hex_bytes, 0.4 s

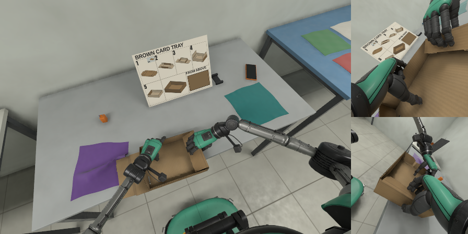R 75 753 262, -20 98 -7, -93 -21 -30, 46, tips 15 17 124, 21 77 125, 4 78 125, -13 76 122, -28 78 109. L -102 765 284, 14 93 35, -33 37 -87, 67, tips 18 10 123, 15 -100 125, 6 -44 74, -10 -40 66, -21 -39 59. Base. Camera 1601, -3 86 51, 100 4 0

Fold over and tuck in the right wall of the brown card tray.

7F67D385A93A7E780BA688018538027FF7CA7FF7FC7EF7F18008008007FF7EB800800800800800800800753800800800800800800800800800800800800800800800800800800
